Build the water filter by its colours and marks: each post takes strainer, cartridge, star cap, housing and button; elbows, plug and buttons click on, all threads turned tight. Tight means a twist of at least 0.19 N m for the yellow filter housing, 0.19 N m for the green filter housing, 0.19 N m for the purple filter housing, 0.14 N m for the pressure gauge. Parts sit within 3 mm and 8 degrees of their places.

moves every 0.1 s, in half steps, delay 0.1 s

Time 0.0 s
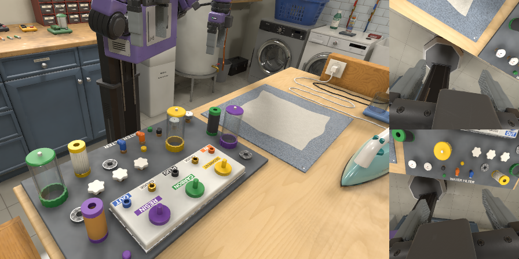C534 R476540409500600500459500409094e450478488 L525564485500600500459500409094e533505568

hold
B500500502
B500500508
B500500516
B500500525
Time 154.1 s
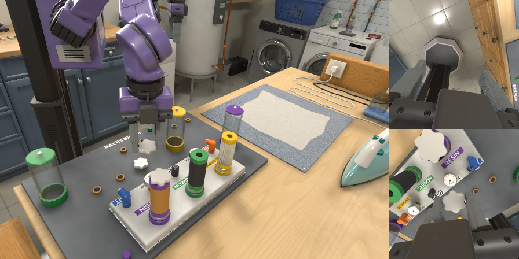C534 R485580356499600500404499472040e457496429 L484564514500600500523500403094e439505585

R619470499
R599486499
R566504500
R538514499
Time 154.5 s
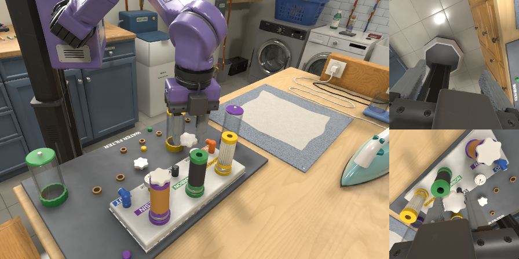C534 R506575356499600500404499472040e461503425 L484564514500600500523500403094e439505585

R516514500
hold
hold
hold
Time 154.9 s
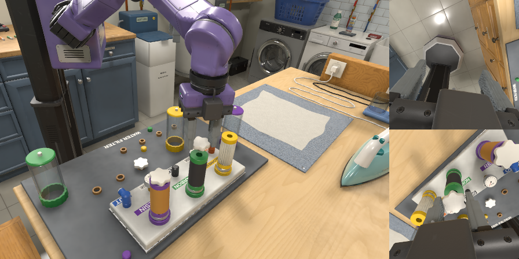C534 R511577355500600500404500472040e463506423 L484564514500600500523500403094e439505585

R500508500e506506501
R500516500502502502500e508512501
R500524500
R500528500
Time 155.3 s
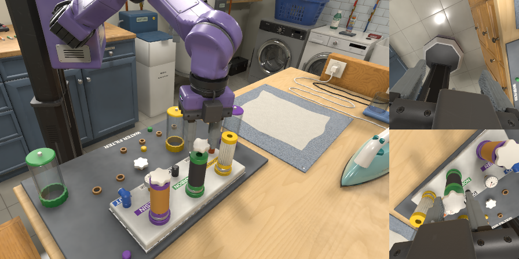C534 R511578355500600500404500472040e463507423 L484564514500600500523500403094e440505585

R500528500
R498522500
hold
R498506500
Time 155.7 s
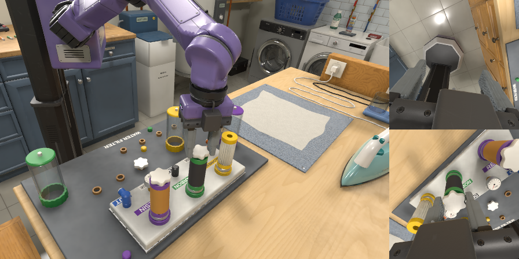C534 R511583355499600501404500473040e465509422 L484564514500600500523500403094e440505585

hold
hold
R500500500500500500511
hold
R500498500
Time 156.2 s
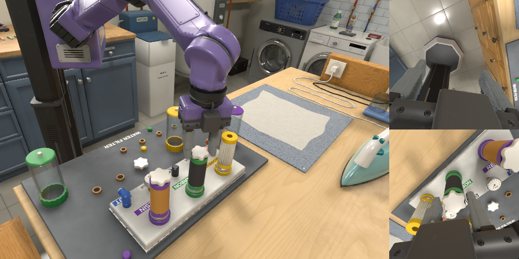C534 R511583355500600501404500473051e465509422 L484564514500600500523500403094e440505585

R500486502
R496472502
R481462512
R461462525
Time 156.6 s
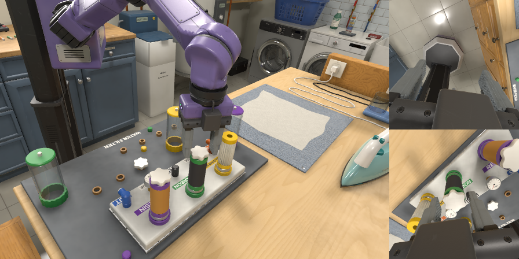C534 R511581356500600501404500473051e464509423 L484564514500600500523500403094e440505585

R431478547
R403496565e472430584
R387518575
R379536578
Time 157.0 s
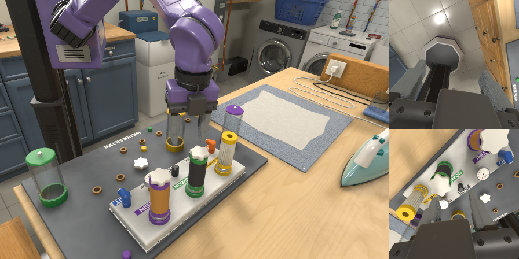C534 R502577362500600501404500473051e461499431 L484564514500600500523500403094e440505585

R383558576
R392578568
R412600556500498500500e499494524
R435614543
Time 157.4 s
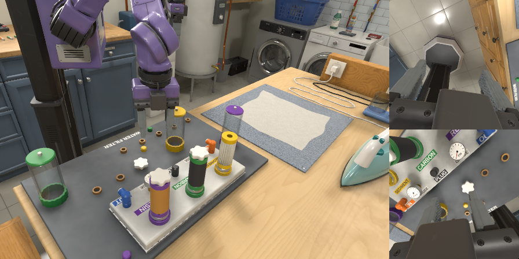C534 R483586374500600500404500473051e456491443 L484564514500600500523500403094e440505585

R459614527
R476600515
R489574507
R494550503
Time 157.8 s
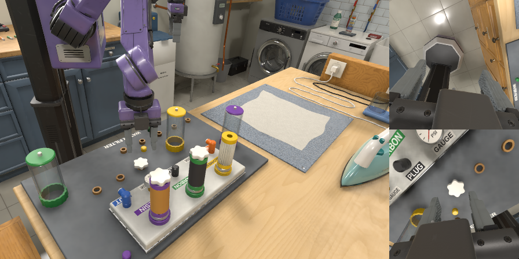C534 R474604380500600500404501472051e458494441 L484564514500600500523500403094e440505585

R498526500
hold
hold
hold
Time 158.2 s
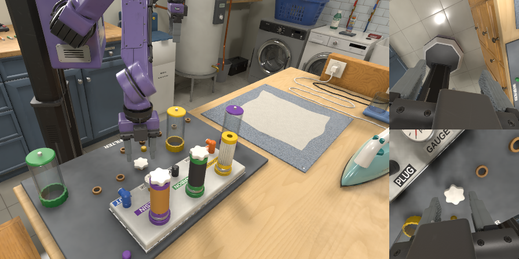C534 R473610380500600500404500472051e460496438 L484564514500600500523500403094e440505585

R500506500
R498514500
R498524500
R498530500
R500528500
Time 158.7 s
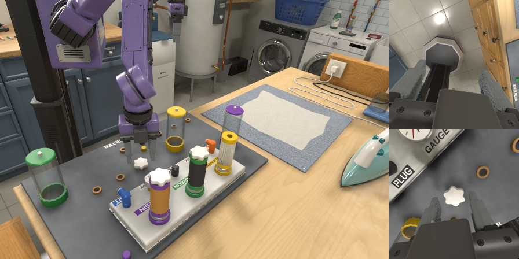C534 R473612380500600501404500472051e460497436 L484564514500600500523500403094e440505585

R500522502
hold
R500504500498500500485
hold
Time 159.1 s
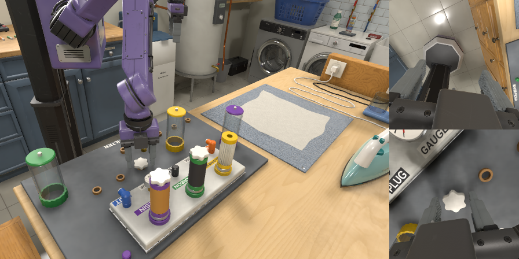C534 R473616380500600500404500472051e461498434 L484564514500600500523500403094e440505585

hold
hold
R500500500500500500494
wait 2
R498486500
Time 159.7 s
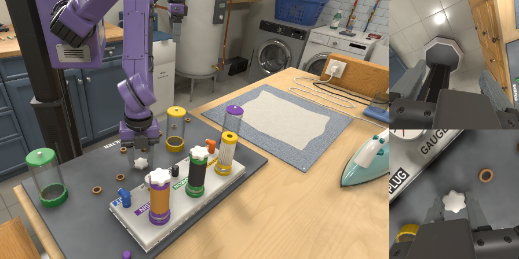C534 R473616380500600500404500472040e462499435 L484564514500600500523500403094e440505585

R500468500
R506436501e487476538
R518408500e482472551
R542386499e483472557
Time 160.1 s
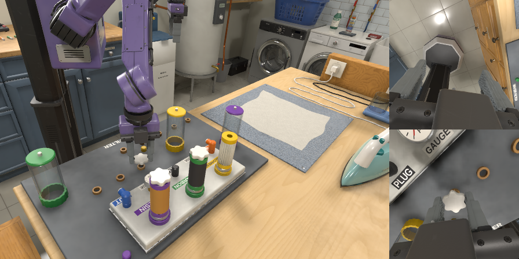C534 R474610380500600500404500472040e460497437 L484564514500600500523500403094e440505585

R570376495e488480548
R602384493e500494530
R624402490e511510511
R642418488e523524491
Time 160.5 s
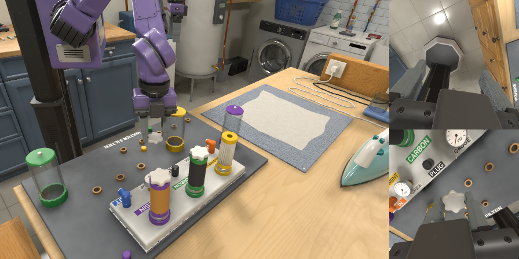C534 R486591379500600500404500472040e458493445 L484564514500600500523500403094e440505585

R648430489e529534474
R652438489e533542459
R648444489e536552449
R634460491
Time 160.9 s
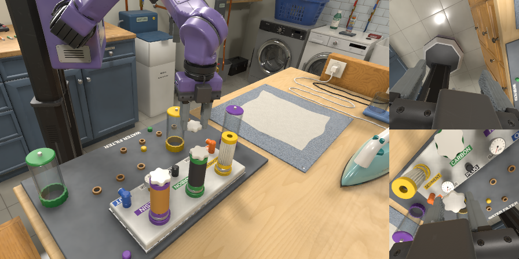C534 R510579377499600500404499472040e462498443 L484564514500600500523500403094e439505585

R614478491
R580498494
R548512496
R522514497
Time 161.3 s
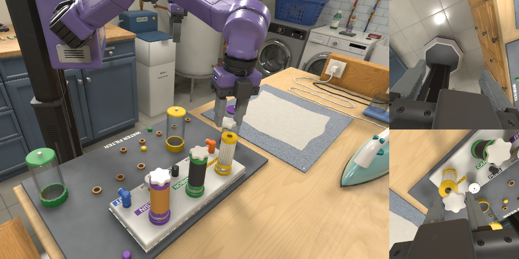C534 R528575376499600500404499472040e468507434 L484564514500600500523500403094e439505585

hold
hold
hold
hold
R500508500
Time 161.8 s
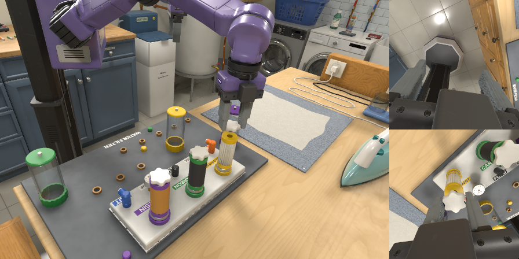C534 R530577375500600500404500472040e469510432 L484564514500600500523500403094e439505585

R500516500
R500526500
R500530500
R500528500
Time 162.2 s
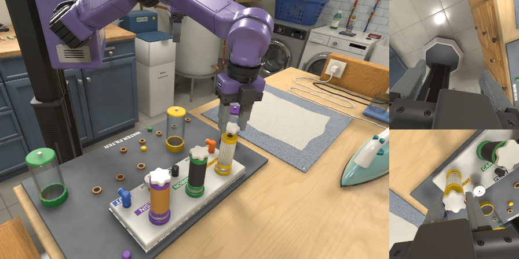C534 R530579375500600500404500472040e469511432 L484564514500600500523500403094e439505585

R500522500
hold
R500506502
hold
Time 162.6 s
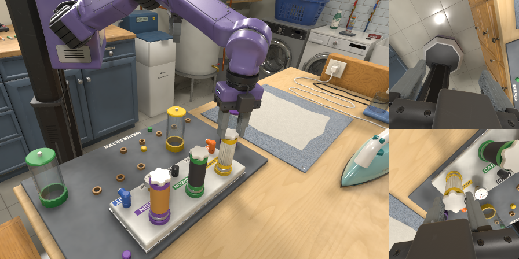C534 R530583375500600500404500472040e470512432 L484564514500600500523500403094e439505585

hold
hold
R500502500500500500511
hold
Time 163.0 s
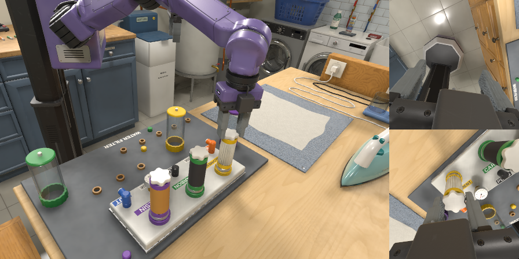C534 R530583375500600500404500472040e470512432 L484564514500600500523500403094e439505585

hold
hold
R500496500
R500484500
R497470504500498500518
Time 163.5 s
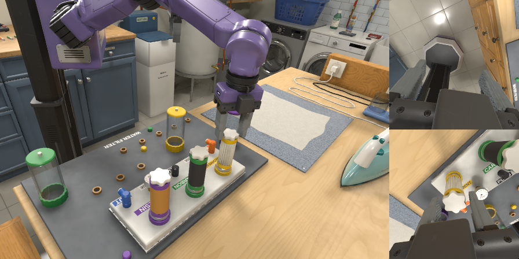C534 R530583375500600500404500472051e470512432 L484564514500600500523500403094e439505585

R480462517500482500500
R462462535500458500500e477446543
R442470552500428500500e467432559
R431480561500406500500e458428564
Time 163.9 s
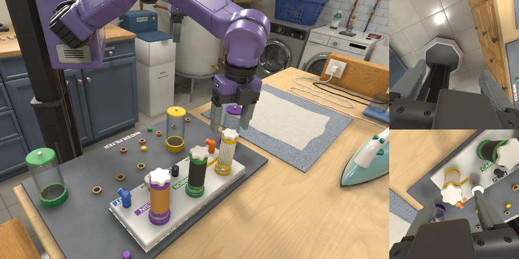C534 R528578378500600500407500464069e468507435 L484564514500600500523500403094e439505585

R426488566500392502500e449428559
R426494566500384502500e442430552
R426494566500382502500e435434545
R424494566500382502500e428438537
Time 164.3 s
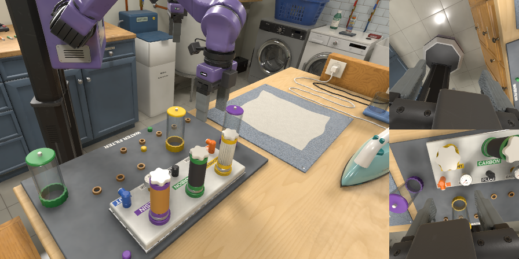C534 R516576388500600500441500419069e460495445 L484564514500600500523500403094e439505585

R424494568500382502500e423442532
R424496568500384502500e420446524
R429508563500396502500e428456517
R438522554502414502500e441468512
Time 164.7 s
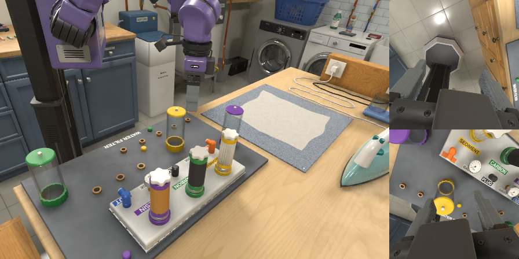C534 R504575399500600499505499400069e448485451 L484564514500600500523500403094e439505585

R456532538502444502500
R476532521
R491524509
R497512504500498500500
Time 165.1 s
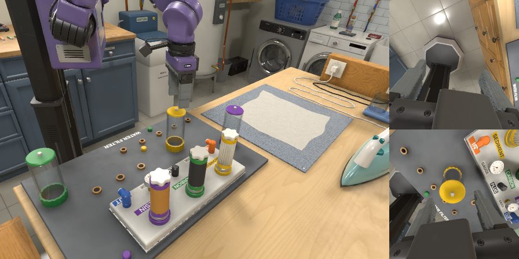C534 R496579406500600500543500409069e441481453 L484564514500600500523500403094e439505585

hold
hold
hold
hold
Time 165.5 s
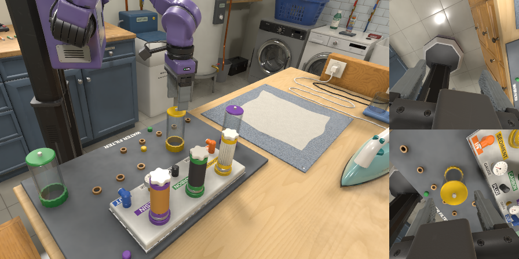C534 R495580407500600500543500410069e441481453 L484564514500600500523500403094e439505585

R500512500
R500526500
R498546500
R498558500
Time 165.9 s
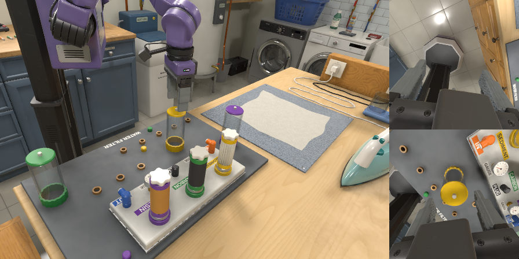C534 R495582407500600500543500410069e441481452 L484564514500600500523500403094e439505585

R498566500
R500566500
R500554500
R500540500
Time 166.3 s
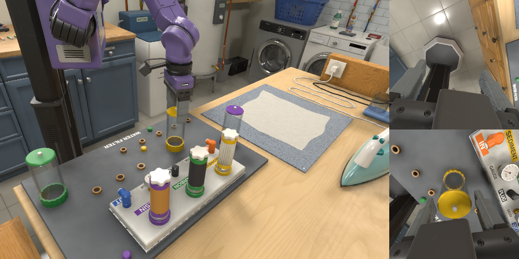C534 R495592407500600500543500410069e446484449 L484564514500600500523500403094e439505585

hold
R500510500500500500481
hold
hold
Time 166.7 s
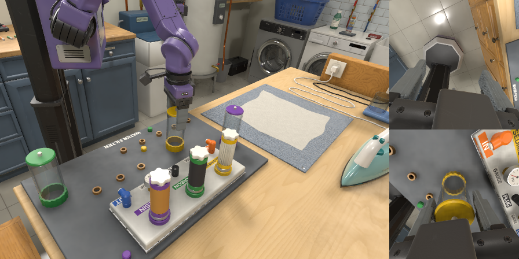C534 R495597407500600500543500410054e448485447 L484564514500600500523500403094e439505585

hold
R500500500500500500493
R500500500500500500504
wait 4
R500486500500494500500
R500464500500486500500
R500426500500466500500e459474511
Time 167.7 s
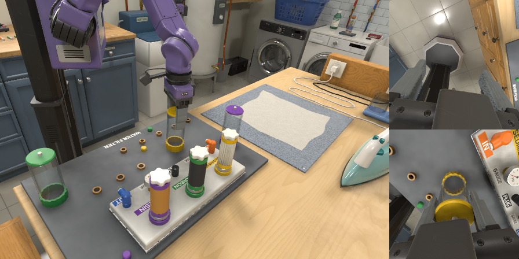C534 R495597407500600500544500410054e448485447 L484564514500600500523500403094e439505585

R502394498500448500500e443468513
R511368489500432500500e450474522
R523358477500424500500e474486530
R547364458500420500500e499500508
